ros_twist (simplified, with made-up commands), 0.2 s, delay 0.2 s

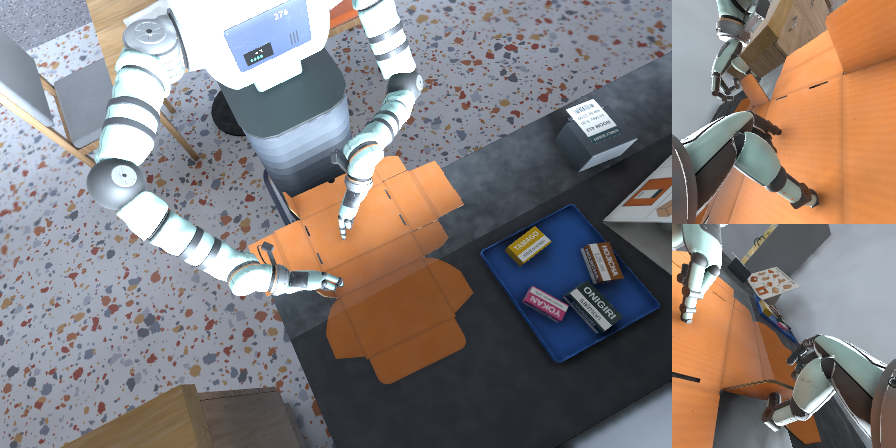R 599 -143 828, 22 35 -91, 49 77 41, 29, tips 12 11 90, 13 68 91, 5 37 62. L 459 -18 791, 0 0 -100, -67 74 0, 60, tips 13 10 102, 12 -89 104, 5 -36 62. Base. Camera 829 -126 1682, -39 7 -92, 45 88 -12

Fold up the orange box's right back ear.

right_twist: {linear: {x: 0.006, y: 0.139, z: -0.125}, angular: {x: -0.18, y: 0.13, z: 0.02}}
right_gripper: {position: 0.028}
right_thumb: {thumb_x: 0.007, thumb_y: 0.002, thumb_z: 0.000}
right_index: {index_x: 0.000, index_y: 0.000, index_z: 0.000}
right_middle: {middle_x: 0.000, middle_y: 0.000, middle_z: 0.000}
left_twist: {linear: {x: 0.001, y: 0.000, z: -0.002}, angular: {x: 0.01, y: -0.01, z: 0.02}}
left_gripper: {position: 0.057}
left_thumb: {thumb_x: 0.000, thumb_y: 0.000, thumb_z: 0.000}
left_index: {index_x: 0.002, index_y: -0.005, index_z: 0.000}
left_middle: {middle_x: 0.000, middle_y: 0.000, middle_z: 0.000}
cmd_vel: {linear: {x: 0.000, y: 0.000}, angular: {z: 0.00}}
